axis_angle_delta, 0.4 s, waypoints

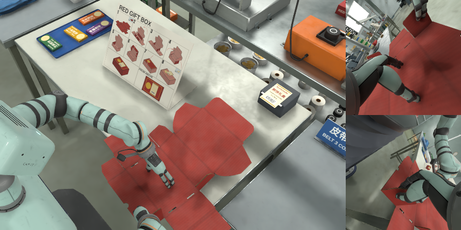R 287 -99 851, 31 -2 -95, 13 99 2, 3, tips 12 30 105, 18 48 105, 3 44 106. L 423 7 813, 4 -2 -100, -13 99 -3, 81, tips 13 9 103, 18 -89 104, 3 -90 106. Base. Camera 87 -444 1870, 42 46 -78, 73 -68 -1

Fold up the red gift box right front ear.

right position: 0.0 -1.1 -0.3; rotation: -0.14 0.99 0.00 0.4; gripper: 0.0; thumb: 0.2 1.4 -0.5; index: 0.0 -0.9 -0.3; middle: 0.0 -0.6 -0.3
left position: 0.0 0.0 -0.7; rotation: 0.90 0.36 0.24 0.9; gripper: 7.2; thumb: 0.1 -0.4 0.1; index: 0.0 0.0 0.0; middle: -0.1 0.4 0.1
base: 0.0 0.0 0.0
